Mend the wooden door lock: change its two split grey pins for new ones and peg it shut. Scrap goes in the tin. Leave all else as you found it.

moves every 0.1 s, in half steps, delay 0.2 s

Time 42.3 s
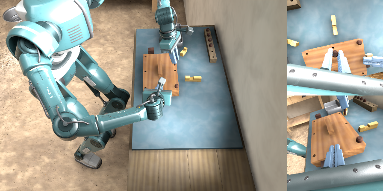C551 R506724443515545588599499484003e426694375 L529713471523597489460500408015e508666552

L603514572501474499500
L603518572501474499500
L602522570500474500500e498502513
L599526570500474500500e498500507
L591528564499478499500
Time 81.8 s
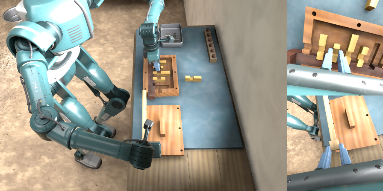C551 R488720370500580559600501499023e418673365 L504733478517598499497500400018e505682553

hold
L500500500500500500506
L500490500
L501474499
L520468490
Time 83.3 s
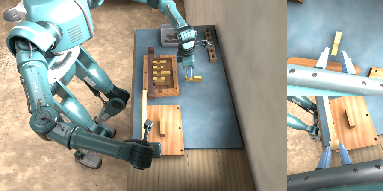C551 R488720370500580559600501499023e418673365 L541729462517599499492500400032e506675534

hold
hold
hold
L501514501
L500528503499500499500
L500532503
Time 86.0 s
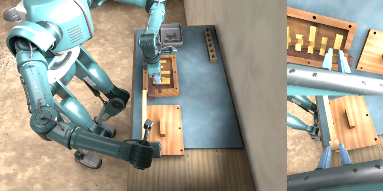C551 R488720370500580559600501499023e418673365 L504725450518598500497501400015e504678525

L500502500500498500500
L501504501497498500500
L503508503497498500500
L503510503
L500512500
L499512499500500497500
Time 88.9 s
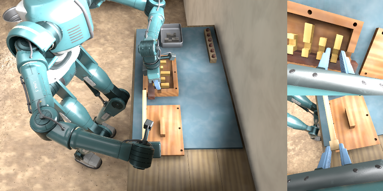C551 R488720371500580559600501499023e418673365 L503733451518598499498499400030e503682526

R522498579498500510500 L522468513
R530498604499500514500 L542468527
R534498620500500516500 L570470543500500497500
R532498621500500516500 L589476555
R532502624500500516500 L600478561499500496500
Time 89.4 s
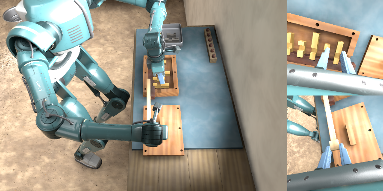C551 R495719396491581558599512499023e424674368 L515724458519598499498500400030e505678532

R533504623500500516500 L601484563e508478557
R532508618502500517500 L602486564500500497500
R530512607502500514500 L604488563500500494500
R521520578501500510500 L602492562
R513522548 L602494564500500497500
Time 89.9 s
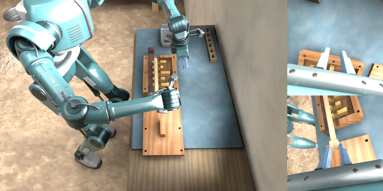C551 R504722427479578559596527499023e441677379 L543721475522597499498500400030e507673546

R506514522501502501500 L601498563499500496500
R501506507 L598504560500500494500
R500502500501500501500 L586510552
L565516541500500497500
L538524522e499500499
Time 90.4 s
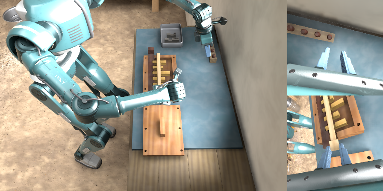C551 R505725432478578559596529498023e444679383 L567721490524597500498500400030e507672549

Re500492497 L515528508500500497500
L503516500
R500498500 L500506500
hold
hold
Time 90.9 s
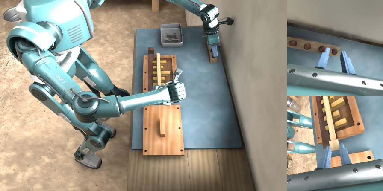C551 R505724432477577559596529499023e444678383 L572726493526597499498500400030e507673549

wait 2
R500506500
R499512501
R499514501500502500500
R499512501
R500508500
R503502500500500497500
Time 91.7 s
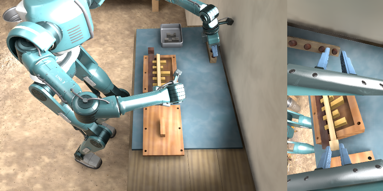C551 R505727432478578559596529498023e444679383 L572726493526597499498500400030e507673549

R503500500501500483500
R500502500499500469500
R499504499499500463500
R497506500501500465500
R499508501501500477500
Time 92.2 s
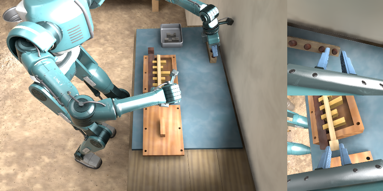C551 R505728432491581558599513498023e437680377 L572726493526597499498500400030e507673549

R500508500
hold
hold
hold
R499500501500500500512
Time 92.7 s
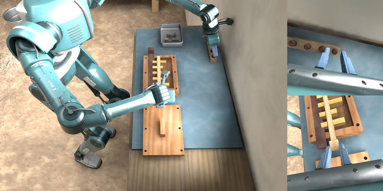C551 R505729432501581559600500498023e433681375 L572726493526597499498500400030e507673549

hold
hold
hold
R500492500
R500478497
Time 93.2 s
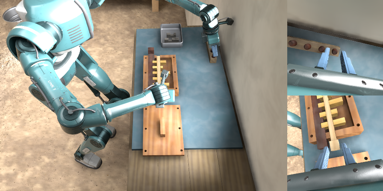C551 R504729432501581559600500498035e433681375 L572726493526597499498500400030e507673549

R501470486
R502474463497500500500
R504482435493498501500
R504490405491498502500
R504496393490500501500
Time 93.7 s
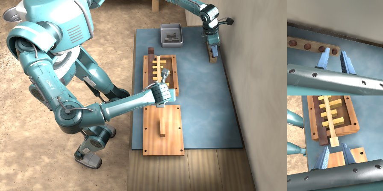C551 R505724424501582557600500498035e432678373 L572726493526597499498500400030e507673549

R502504394490500501500
R503510409492500499500
R503516436494500500500
R502514466496500501500
R501510489
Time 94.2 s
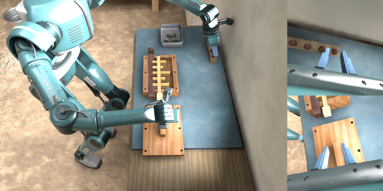C551 R506725399501586551600500498035e430676371 L572726493526597499498500400030e507673549

hold
R500500500
hold
R500506500500500500497
R500520500499500499500
R501530501
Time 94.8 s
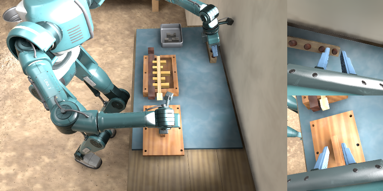C551 R506727398500587550600501498032e431676372 L572726493526597499498500400030e507673549

R500530500
R500522500500500500475
hold
R500504500
hold
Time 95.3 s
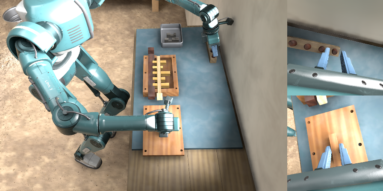C551 R506732398501587550600500498018e431678372 L572726493526597499498500400030e507673549

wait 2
R500494500
R500482500
R500462506
R499446517501500499500
R497434542
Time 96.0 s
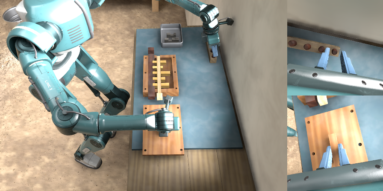C551 R506729398500587550600501498018e431677372 L572726493526597499498500400030e507673549

R493432573e500470494
R490438600
R487450613
R487464615
R487472621
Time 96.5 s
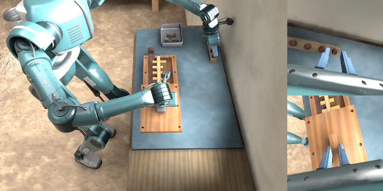C551 R503712422501587549600500498018e431671371 L572726493526597499498500400030e507673549

R487484624
R487492624
R487506618501500501500
R486520608
R488532586e531514532
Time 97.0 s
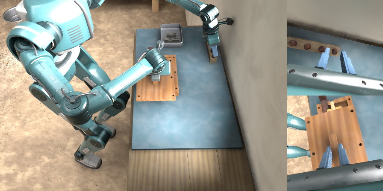C551 R500710452501587549600500498018e441671379 L572726493526597499498500400030e507673549

R493538549e517512519
R497532521
R500514506
hold
hold
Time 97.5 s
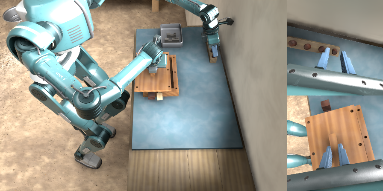C551 R498718465500587550600501498018e446674384 L572726493526597499498500400030e507673549

hold
R512504505
R525510513
R532514518
R533514519
R525514516501500499500
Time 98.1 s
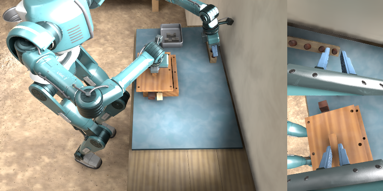C551 R503720467500587550600501498018e449675388 L572726493526597499498500400030e507673549

R516514510
R508516503
R501514501
R500508500
hold
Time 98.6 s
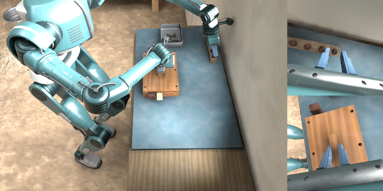C551 R507724469501587550600500498018e451677391 L572726493526597499498500400030e507673549

R500502500
hold
R500498500500500500500
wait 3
R500498500500500500515 L500512500500502500496
R500500500 L499524499
L499530499
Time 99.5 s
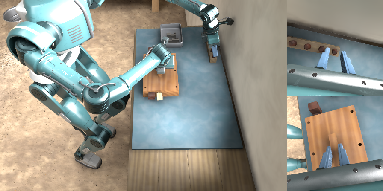C551 R507724469501587550600500498019e451677391 L572727493526597499497500400030e507673549

L500526500500500500481
L500514500
L500504500
hold
R500498500 L500500500
